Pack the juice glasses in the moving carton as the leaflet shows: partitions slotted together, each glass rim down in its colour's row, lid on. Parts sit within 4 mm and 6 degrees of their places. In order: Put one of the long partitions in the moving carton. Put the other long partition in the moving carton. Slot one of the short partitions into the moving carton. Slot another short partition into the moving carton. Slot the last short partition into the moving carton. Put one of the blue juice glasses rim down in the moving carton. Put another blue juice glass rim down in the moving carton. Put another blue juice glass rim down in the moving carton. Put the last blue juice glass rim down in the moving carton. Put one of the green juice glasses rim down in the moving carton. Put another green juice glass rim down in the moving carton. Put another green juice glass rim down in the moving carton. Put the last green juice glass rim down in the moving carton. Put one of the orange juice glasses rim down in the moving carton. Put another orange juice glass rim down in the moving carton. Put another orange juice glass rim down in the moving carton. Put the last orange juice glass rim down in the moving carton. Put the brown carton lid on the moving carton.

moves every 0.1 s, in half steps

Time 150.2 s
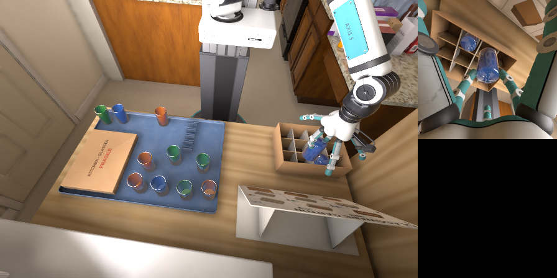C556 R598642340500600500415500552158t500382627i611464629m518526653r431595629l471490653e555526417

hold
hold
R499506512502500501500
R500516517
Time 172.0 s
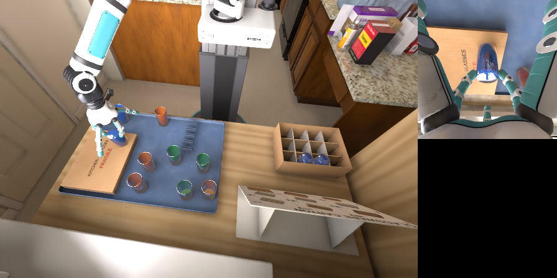C556 R403660367500600497553497415158t500382627i611464629m518525653r431595629l470491653e461535426

R505504525500500500500
R503498514
R501488506
R503476502
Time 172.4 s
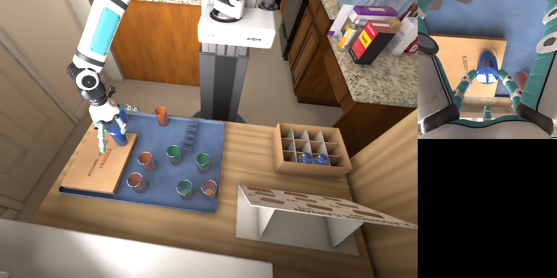C556 R403661370500600497553497415158t500382627i611464629m518525653r431595629l470491653e461533427

R516462501
R536456500
R573462499
R609478499500498500500
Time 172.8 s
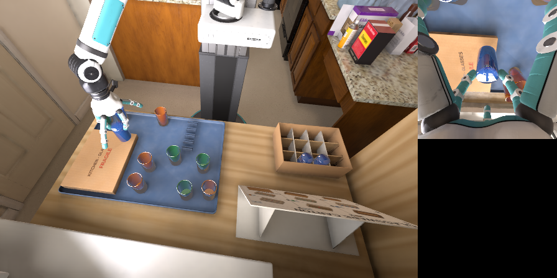C556 R411653370500600497553497415158t500382627i611464629m518525653r431595629l470491653e466525429

R626486499
R626486499
R625486500501498498500
R625486500
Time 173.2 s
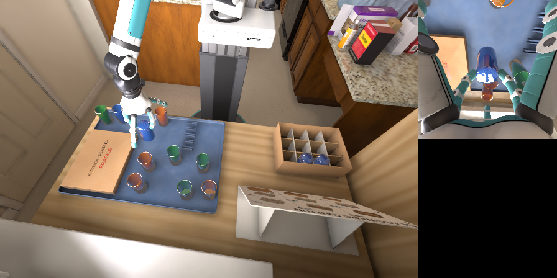C556 R438650370500600497554498416158t500382627i611464629m518525653r431595629l470491653e480514429

R625486500501498498500
R626488499
R626488499501498498500
R618488500
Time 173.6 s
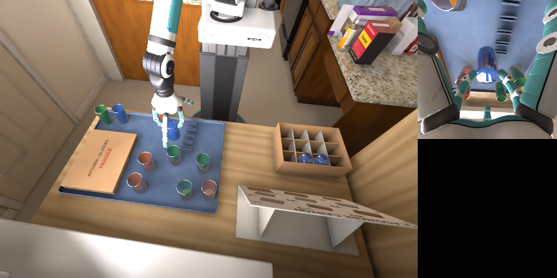C556 R463648369500600498555498416158t500382627i611464629m518525653r431595629l470491653e493506429

R571490502498498499500
R522496503
R499498502
hold
